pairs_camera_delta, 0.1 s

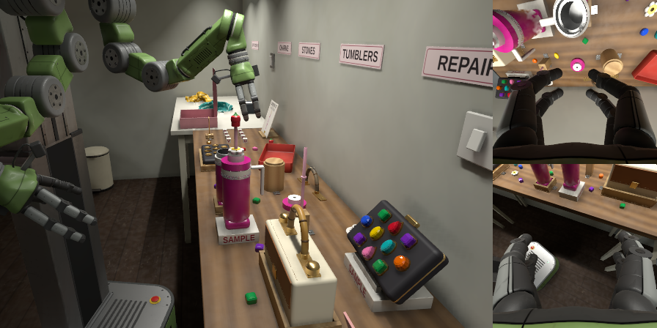R -336 94 666, 62 46 63, 56 31 -77, 126, tips 18 -74 147, 18 74 147, -18 74 147, -18 -74 147. L 16 -151 1010, 24 94 23, 0 -24 97, 38, tips 18 27 147, 18 -27 147, -18 -27 147, -18 27 147. Base. Camera 513, 0 -94 -35

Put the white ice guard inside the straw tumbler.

R: position x=-2 y=-1 z=+0 | L: position x=-2 y=-2 z=+0 rotation rx=+0.0 ry=+0.1 rz=-0.2 grip=+1 thumb thumb_x=+0 thumb_y=+0 thumb_z=+0 index index_x=+0 index_y=+0 index_z=+0 middle middle_x=+0 middle_y=-1 middle_z=+0 ring ring_x=+0 ring_y=+0 ring_z=+0 | base forward=+16 left=-3 turn_left=-1.3
